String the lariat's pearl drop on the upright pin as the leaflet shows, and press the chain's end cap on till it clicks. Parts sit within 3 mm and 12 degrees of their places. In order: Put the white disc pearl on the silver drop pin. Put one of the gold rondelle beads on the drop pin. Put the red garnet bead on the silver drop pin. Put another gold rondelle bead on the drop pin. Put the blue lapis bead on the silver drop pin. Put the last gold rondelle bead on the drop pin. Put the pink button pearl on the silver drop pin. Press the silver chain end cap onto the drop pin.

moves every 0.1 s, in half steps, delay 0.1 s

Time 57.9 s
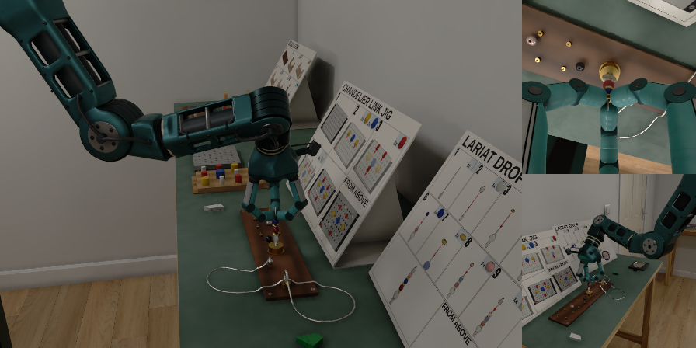C520 R504606473504600505499505400007t500488636i509505637m489506636e437558461

Rt500494500i507504500m494503500
Rm495503500
Rt500496500
hold
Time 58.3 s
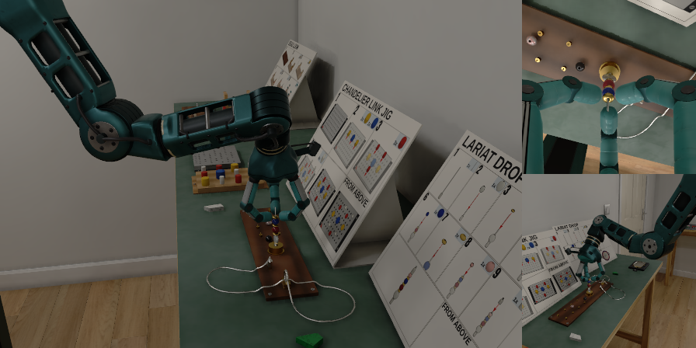C520 R504606473504600505499505400019t500482636i515509637m485509636e437558461

hold
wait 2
R499484502499508502500
R499468504499516502500
R499466512500526503500
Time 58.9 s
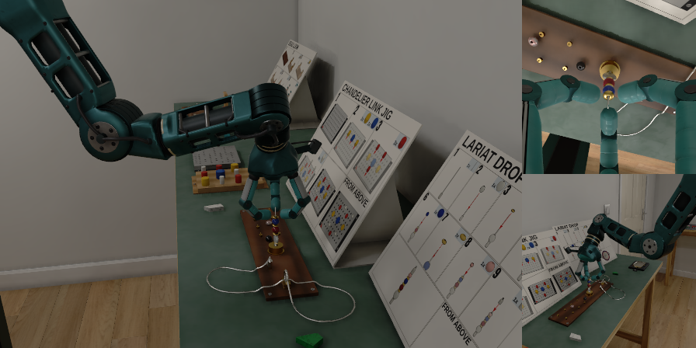C520 R504604473504600504495505400021t500481636i516509637m484509636e436558461

R499474519500532503500
R497484528499536502500
R497492535499536502500
R495498541499536502500
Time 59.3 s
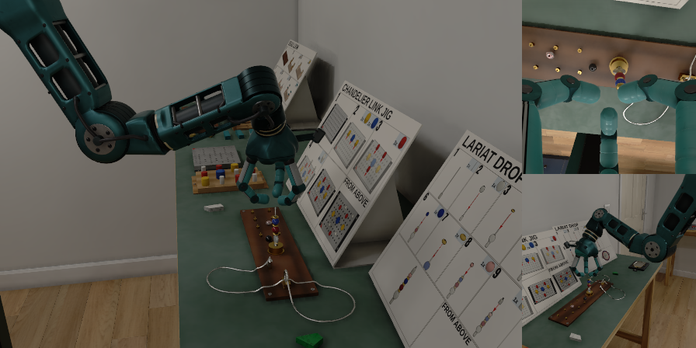C520 R503599477503600503472504404021t500481636i516509637m484509636e434559463

R496502542499536502500
R496510542499536502500
R498514540499538502500
R496518539499538502500
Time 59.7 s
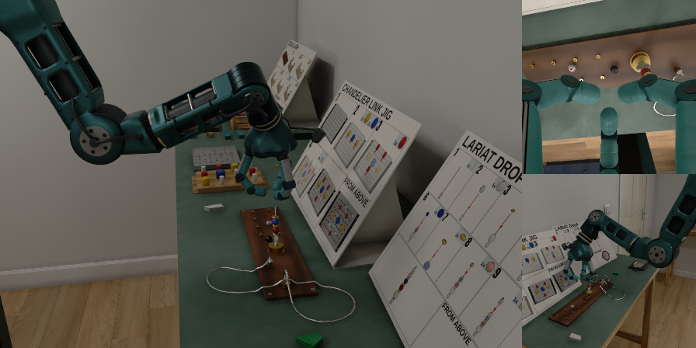C520 R503600486502600502447502415021t500481636i516509637m484509636e429561467

R496520539499536502500
R495524536499536502500
R495530536499534502500
R494544538499522502500
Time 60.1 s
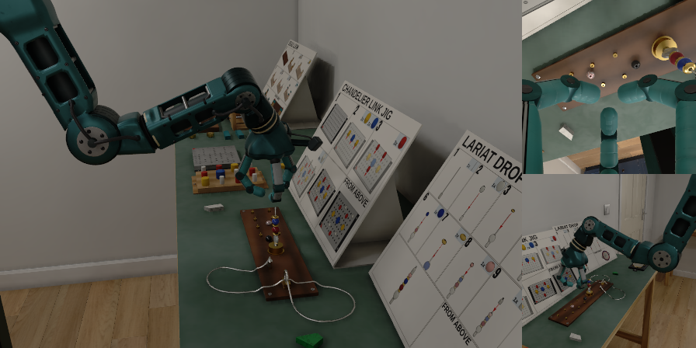C520 R502605494500600500426500432021t500481636i516509637m484509636e426562470

R497556538
R497556525
R499544512
R498526503
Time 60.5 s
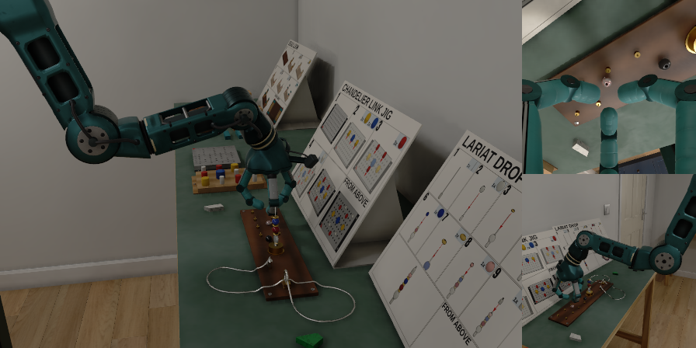C520 R501616500499600500422499437021t500481636i516509637m484509636e424563473

hold
hold
hold
R500520500
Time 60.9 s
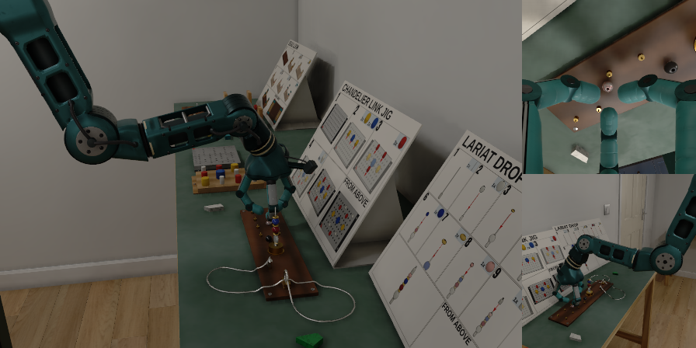C520 R501618500500600500422500437021t500481636i516509637m484509636e423563473

R500536500
R500534500
R500518500
hold
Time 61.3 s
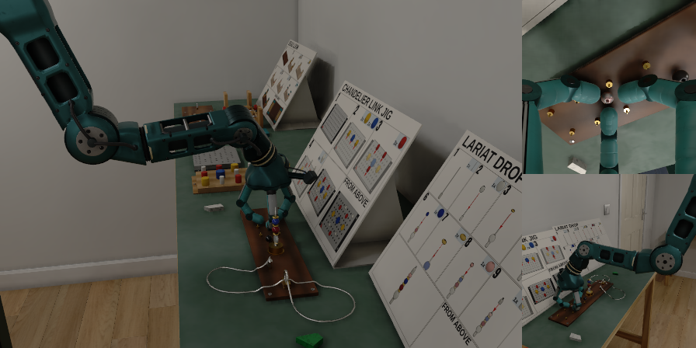C520 R501624500500600500422499437021t500481636i516509637m484509636e423563473

R498502499
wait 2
Rt500503500i497498500m502499500
Rt500505500i495497500m504498500
Rt500505500
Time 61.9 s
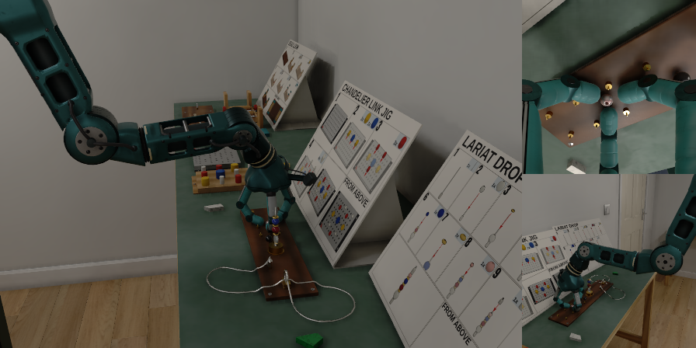C520 R501624500500600500422500437019t500483636i515509637m484509636e423563473

Rt500504500i495497500m504498500
Rt500504500i495497500m504498500
Rt500504500i495497500m504498500
Rt500500499i498499498m502499498
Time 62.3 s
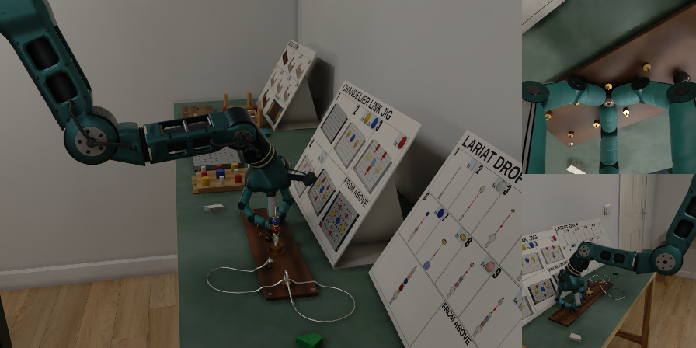C520 R501624500500600500422500437009t500487637i510506637m488507637e423563473

Rt500502497i496498495m504498496
Rt500504496i494496494m507496494
R502500501
R500498500m506497496
